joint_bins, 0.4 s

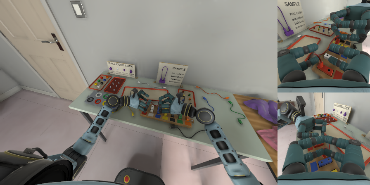R joints 13 29 -23 116 78 -49 49, 482 -14 111, 38 89 -24, 92 -40 0, 0, tips 19 -3 110, 19 6 111, -19 5 110, -19 -5 111. L joints 6 15 -12 112 72 -59 40, 499 31 81, 43 -87 -25, -90 -45 0, 23, tips 19 20 109, 19 -19 109, -19 -19 109, -19 19 109. Torso joints 591. Base. Camera 131 18 514, 69 16 -71, 22 -97 0

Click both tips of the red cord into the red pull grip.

154 113 115 113 119 122 138 0 128 128 128 128 128 128 128 128 128 128 128 128 119 142 143 163 115 115 167 47 128 128 128 128 129 128 128 129 128 128 128 128 128 128 128 128
